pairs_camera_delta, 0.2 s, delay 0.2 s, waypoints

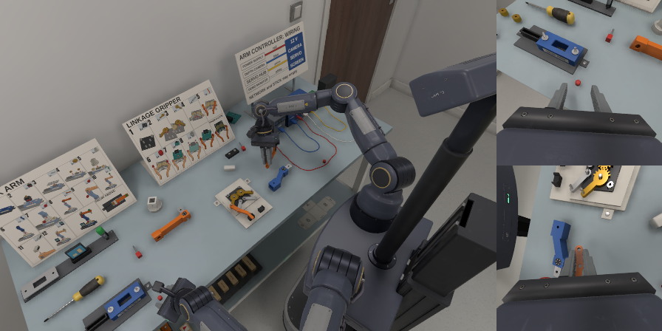R 81 -17 1243, 13 93 36, -83 -10 55, 13. L -260 411 920, -58 26 77, 43 -70 57, 46. Base. Camera 1007, -6 -64 -76

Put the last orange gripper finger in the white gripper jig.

R: position x=-1 y=+9 z=-28 rotation rx=+20.2 ry=+25.2 rz=+6.1 grip=-13 | L: position x=+1 y=+0 z=-1 rotation rx=+0.0 ry=+0.0 rz=+0.0 | base forward=+0 left=+0 turn_left=+0.0
